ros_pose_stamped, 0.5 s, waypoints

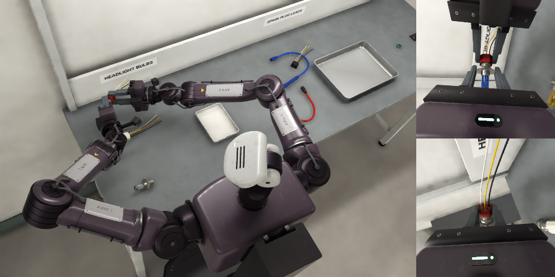R 659 199 1001, 42 89 -20, -26 -10 -96, 29. L 635 228 1005, 95 -15 -27, -29 -9 -95, 41. Base. Camera -194 342 2110, 43 -30 -85, -43 -90 10
right_pose: {position: {x: 0.6592, y: 0.1988, z: 1.0006}, orientation: {x: -0.737, y: 0.243, z: -0.077, w: 0.626}}
right_gripper: {position: 0.0293}
left_pose: {position: {x: 0.6348, y: 0.2280, z: 1.0047}, orientation: {x: -0.558, y: 0.570, z: -0.483, w: 0.361}}
left_gripper: {position: 0.0406}
base: {forward: 0.0000, left: 0.0000, turn_left: 0.000}

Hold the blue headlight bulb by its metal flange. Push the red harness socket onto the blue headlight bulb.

right_pose: {position: {x: 0.6489, y: 0.2084, z: 1.0004}, orientation: {x: -0.745, y: 0.226, z: -0.072, w: 0.624}}
right_gripper: {position: 0.0135}
left_pose: {position: {x: 0.6389, y: 0.2219, z: 1.0079}, orientation: {x: -0.551, y: 0.573, z: -0.489, w: 0.358}}
left_gripper: {position: 0.0267}
base: {forward: 0.0000, left: -0.0001, turn_left: 0.000}
